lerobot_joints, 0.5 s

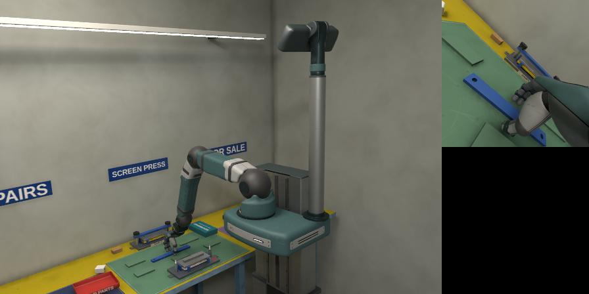R joints 91 75 86 -19 0, 66 -605 15, 0 -1 -100, -1 -100 1, 47, tips 14 16 124, 21 78 125, 4 79 125. Torso joints 873. Base. Camera 923 868 871, -62 -76 -19, -77 64 -4
{"j1.pos": 90.8, "j2.pos": 75.3, "j3.pos": 85.6, "j4.pos": -18.6, "j5.pos": 0.0, "grip.pos": 49, "thumb_x.pos": 14.3, "thumb_y.pos": 15.9, "thumb_z.pos": 124.3, "index_x.pos": 21.1, "index_y.pos": 77.9, "index_z.pos": 125.1, "middle_x.pos": 3.7, "middle_y.pos": 78.7, "middle_z.pos": 125.1, "t1.pos": 873.3, "forward.pos": 0.0, "left.pos": 0.0, "turn_left.pos": 0.0}

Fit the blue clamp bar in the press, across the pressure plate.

{"j1.pos": 90.7, "j2.pos": 75.6, "j3.pos": 85.7, "j4.pos": -19.0, "j5.pos": 0.1, "grip.pos": 8, "thumb_x.pos": 16.0, "thumb_y.pos": 36.7, "thumb_z.pos": 120.8, "index_x.pos": 21.1, "index_y.pos": 63.6, "index_z.pos": 123.3, "middle_x.pos": 3.7, "middle_y.pos": 69.3, "middle_z.pos": 123.3, "t1.pos": 873.2, "forward.pos": 0.0, "left.pos": 0.0, "turn_left.pos": 0.0}
